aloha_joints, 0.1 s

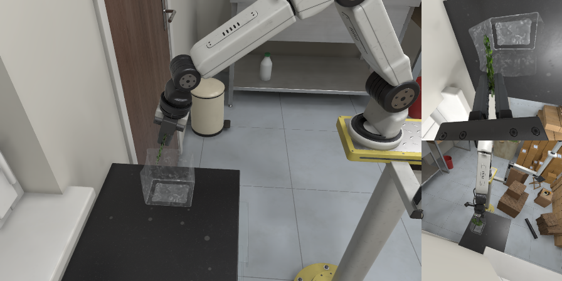R joints -16 32 90 -8 42 -68, 647 136 201, 31 -1 -95, -95 2 -31, 7. Camera 486 726 712, 7 -76 -65, -100 -8 -1
[-0.279, 0.551, 1.569, -0.144, 0.725, -1.180, 0.11]

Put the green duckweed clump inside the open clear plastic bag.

[-0.279, 0.593, 1.586, -0.154, 0.666, -1.167, 0.07]
